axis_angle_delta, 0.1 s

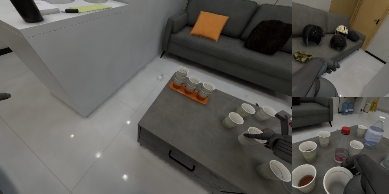R 418 -579 574, 47 -7 -88, -15 -99 0, 62, tips 15 7 125, 21 85 126, 4 84 126, -12 80 122, -27 82 109. L 500 321 825, 80 22 -56, 27 -96 0, 96, tips 15 12 123, 21 -106 124, 4 -106 125, -13 -107 122, -28 -104 102. Base. Camera 326 -16 1030, 61 -15 -78, -14 -99 7

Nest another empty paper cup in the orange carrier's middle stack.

right position: 3.9 1.2 3.8; rotation: 0.04 0.03 1.00 1.5; gripper: 5.9; thumb: 0.0 0.1 0.0; index: 0.0 -0.1 0.0; middle: 0.0 -0.1 0.0; ring: 0.0 0.1 0.0; little: 0.0 -0.1 0.0
left position: 0.0 0.0 0.0; rotation: -0.81 0.56 -0.16 0.1
base: 0.0 0.0 0.0
